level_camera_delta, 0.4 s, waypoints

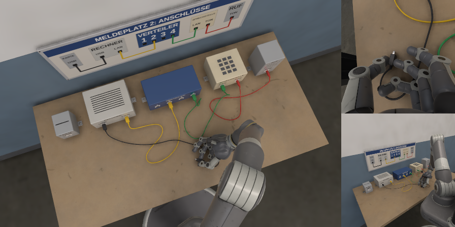R 154 1192 93, -61 74 -28, -2 34 94, 8, tips 0 -33 178, 30 28 178, 0 -1 169, -30 -25 119. Base. Camera 2025, 1 97 24, 100 -1 0

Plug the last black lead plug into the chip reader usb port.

R499502500500500500492t500517499i500502500m500499500r500500501 B500500500
